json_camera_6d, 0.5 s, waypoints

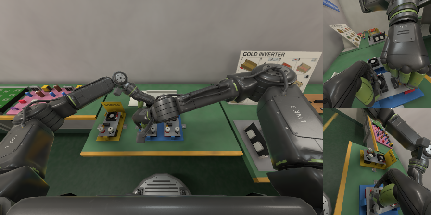R -83 97 490, -1 64 77, -84 -42 34, 4, tips 21 33 124, 16 59 125, 7 45 62, -10 43 56, -22 42 51. L -58 43 553, 14 89 43, -99 13 6, 0, tips 18 -38 106, 19 -56 108, 6 -44 74, -10 -40 66, -21 -39 60. Base. Head 0 50. Camera 493, 0 -64 -77
{"right": {"position": [-0.083, 0.097, 0.490], "rotation": [-0.535, 0.645, -0.545, -0.845, -0.415, 0.338], "gripper": 0.004, "thumb": [0.021, 0.033, 0.124], "index": [0.016, 0.059, 0.125], "middle": [0.007, 0.045, 0.062], "ring": [-0.010, 0.043, 0.056], "little": [-0.022, 0.042, 0.051]}, "left": {"position": [-0.058, 0.043, 0.553], "rotation": [0.005, 0.438, -0.899, -0.990, 0.129, 0.057], "gripper": 0.000, "thumb": [0.018, -0.038, 0.106], "index": [0.019, -0.056, 0.108], "middle": [0.006, -0.044, 0.074], "ring": [-0.010, -0.040, 0.066], "little": [-0.021, -0.039, 0.060]}, "base": [0.000, 0.000, 0.000], "head": [-0.002, 0.872]}

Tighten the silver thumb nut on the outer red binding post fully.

{"right": {"position": [-0.083, 0.096, 0.490], "rotation": [-0.528, 0.651, -0.546, -0.850, -0.409, 0.333], "gripper": 0.000, "thumb": [0.018, 0.044, 0.120], "index": [0.018, 0.046, 0.120], "middle": [0.007, 0.044, 0.067], "ring": [-0.010, 0.043, 0.059], "little": [-0.021, 0.040, 0.053]}, "left": {"position": [-0.059, 0.047, 0.557], "rotation": [0.006, 0.436, -0.900, -0.990, 0.128, 0.056], "gripper": 0.001, "thumb": [0.014, -0.034, 0.109], "index": [0.019, -0.056, 0.108], "middle": [0.006, -0.044, 0.074], "ring": [-0.010, -0.040, 0.066], "little": [-0.021, -0.039, 0.060]}, "base": [0.000, 0.000, 0.000], "head": [-0.002, 0.872]}
